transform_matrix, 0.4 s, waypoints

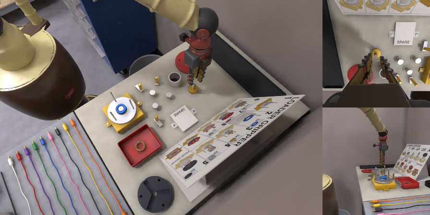R 738 246 90, 1 0 -100, -41 -91 0, 26. Base. Camera 851 -189 784, -23 35 -91, 89 45 -5
matrix: 0.911 -0.411 0.010 0.738 -0.411 -0.911 -0.005 0.246 0.011 0.000 -1.000 0.090; gripper: 0.026
base: 0.000 0.000 0.000

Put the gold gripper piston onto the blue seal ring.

matrix: 0.912 -0.411 0.012 0.739 -0.411 -0.912 -0.004 0.246 0.012 -0.001 -1.000 0.047
